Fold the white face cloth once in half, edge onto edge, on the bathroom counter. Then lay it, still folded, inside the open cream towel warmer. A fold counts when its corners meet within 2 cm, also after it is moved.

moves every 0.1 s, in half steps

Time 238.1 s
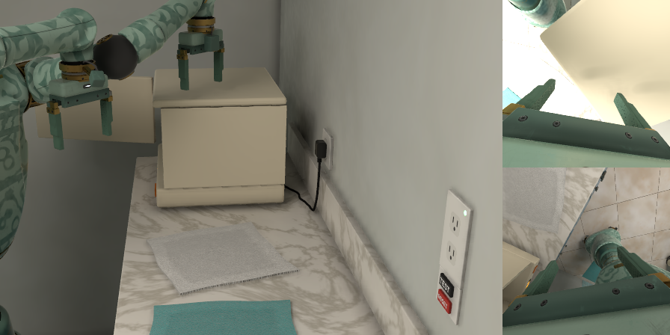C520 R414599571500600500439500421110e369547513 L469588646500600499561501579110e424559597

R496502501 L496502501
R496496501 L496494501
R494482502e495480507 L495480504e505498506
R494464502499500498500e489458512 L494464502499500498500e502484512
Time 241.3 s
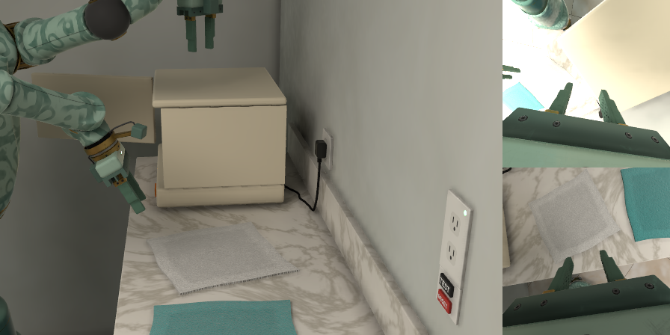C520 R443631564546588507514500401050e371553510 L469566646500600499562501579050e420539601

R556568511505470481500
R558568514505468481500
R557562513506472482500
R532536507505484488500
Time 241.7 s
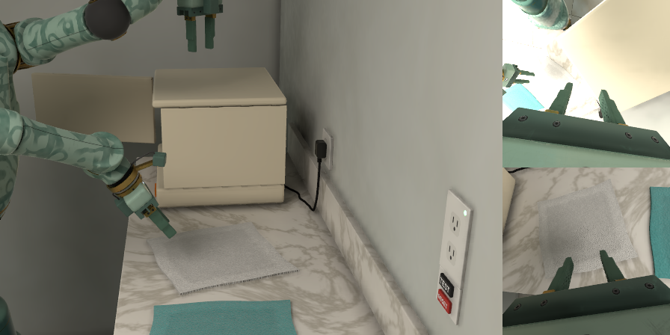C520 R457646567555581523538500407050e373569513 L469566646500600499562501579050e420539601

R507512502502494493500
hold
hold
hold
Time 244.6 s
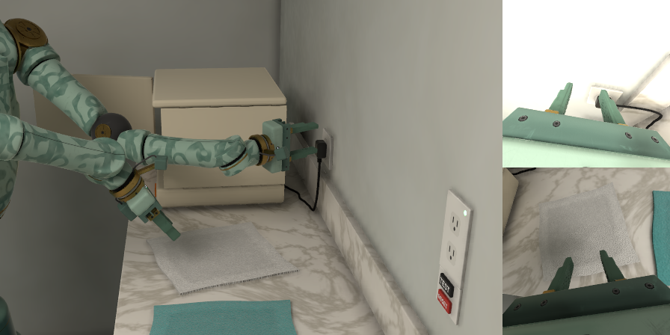C520 R458647567556579524539500408050e373572514 L536612617586497550500600506050e416606612

L478640448539538538500e499516524
L476592471524526526500e507500515
L480546485511514514500
L483510496504506505500
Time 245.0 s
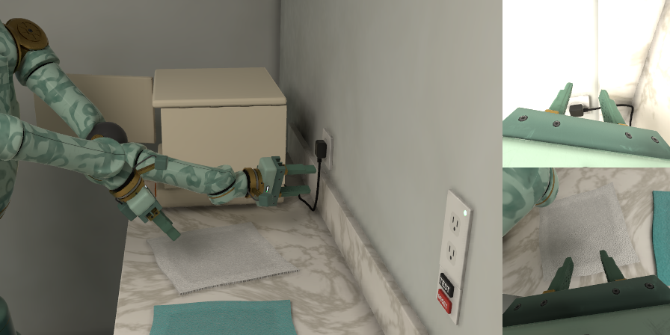C520 R458647567556579524539500408050e373572514 L534635609594507533483594528050e413612615

hold
hold
hold
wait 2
L486490501
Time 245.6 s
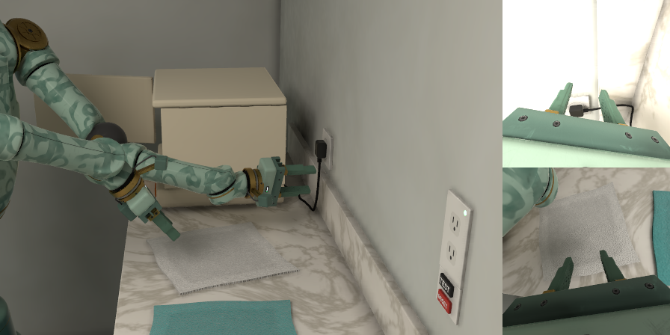C520 R458647567556579524539500408050e373572514 L534635609594507532483594529050e413612616

hold
hold
hold
L487490500501502502500
L491484492508508501500
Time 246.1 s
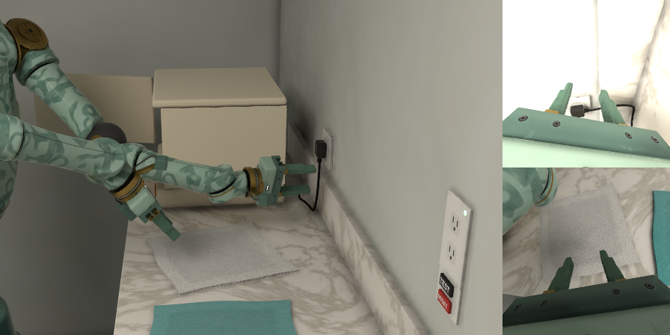C520 R458647567556579524539500408050e373572514 L535634608595507531483594530050e412612615

L495476475518516500500
L501466460531524500500
L504458445546534499500
L501456429560540497500
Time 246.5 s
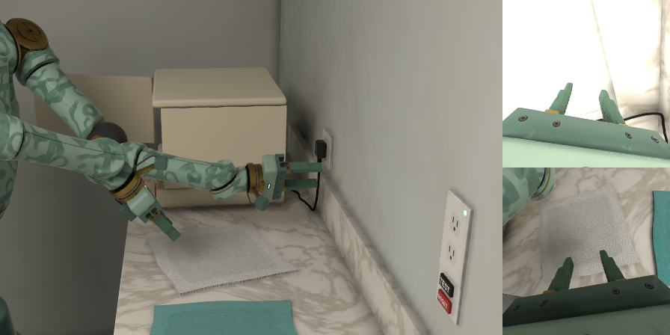C520 R458647567556579524539500408050e373572514 L537628600599501516490585552050e413612616

L495460416573546497500
L488464404583550496500
L477474394593554493500
L465488392605558489500
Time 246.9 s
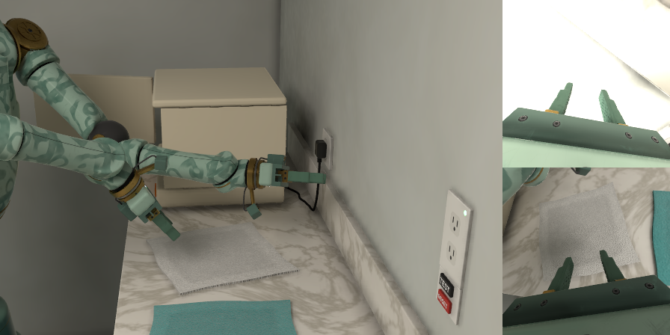C520 R458647567556579524539500408050e373572514 L538622577597500475524529592050e414611616

L453506399613558487500
L443526415621558486500
L435542431627560484500
L436558460627560481500e531472519
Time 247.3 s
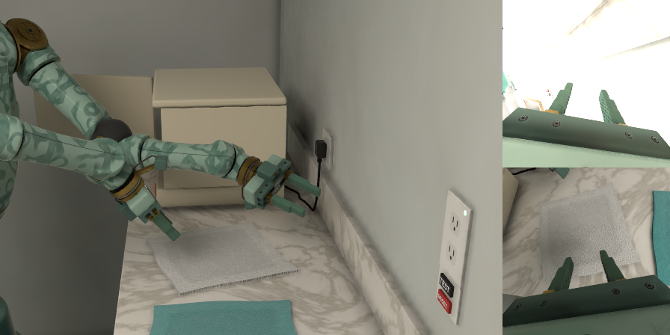C520 R458647567556579524539500408050e373572514 L529630560581528448558448562050e415611619

L439568488625560482500e529468507
L442568514624560483500e527466498
L449562539619556487500e526466494
L458552558615552491500e524466491
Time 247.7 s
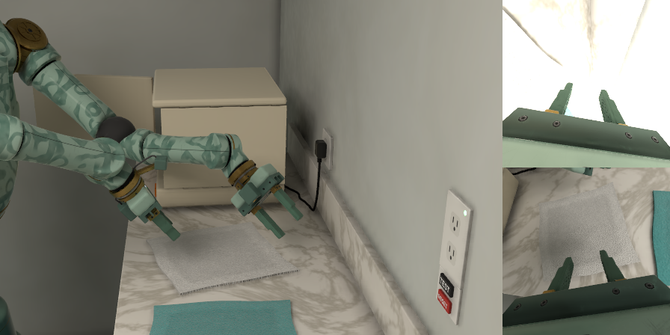C520 R458647567556579524539500408050e373572514 L519645564565565460558424471050e417611623

L463538572607548495500e522466489
L468522578597542498500e520466486
L475508580587536498500e519468485
L479500575578530500500
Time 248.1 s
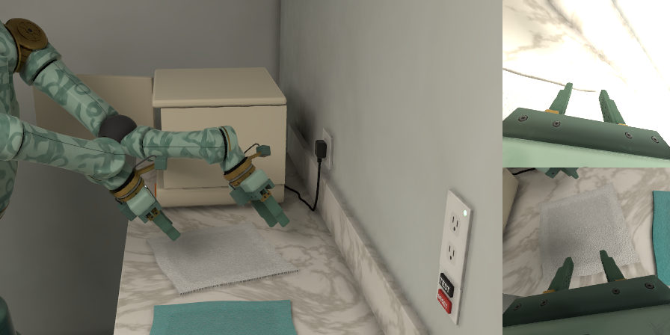C520 R458647567556579524539500408050e373572514 L515649580559580493538464414050e418610624

L481494565567522502500
L484490552552516504500
L486490540538512502500
L489492525523508502500
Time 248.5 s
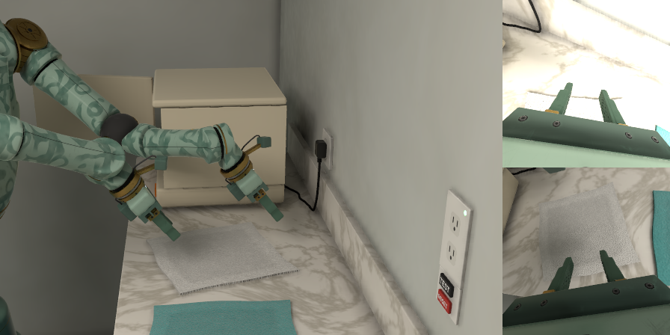C520 R458647567556579524539500408050e373572514 L513648590559580514527498404050e419610625

L492496512
L493498504503500500500
hold
hold
